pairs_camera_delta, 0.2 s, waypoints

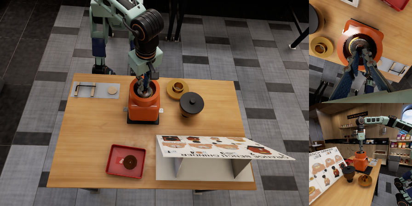R -42 -73 751, -8 46 88, -81 49 -33, 13. Base. Camera 850, 8 -46 -89

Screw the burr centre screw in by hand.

position x=+4 y=+6 z=-3 rotation rx=+0.1 ry=-0.3 rz=-0.7 | base forward=+0 left=+0 turn_left=+0.0
